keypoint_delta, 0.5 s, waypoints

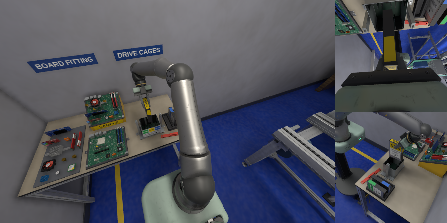R -135 504 503, 22 79 -58, 94 0 35, 26. Camera 783, 0 75 67, 100 0 0

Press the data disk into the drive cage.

R494543505529488496481488478
